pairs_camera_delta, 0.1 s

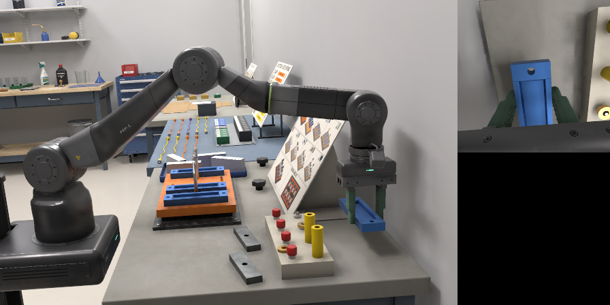R 287 134 1026, 6 97 22, -100 7 -5, 48. Base. Camera 454, -6 -97 -23

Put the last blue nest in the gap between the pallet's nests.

position x=-14 y=-59 z=-5 rotation rx=+0.4 ry=-0.5 rz=-0.3 grip=-12 | base forward=+0 left=+0 turn_left=+0.0
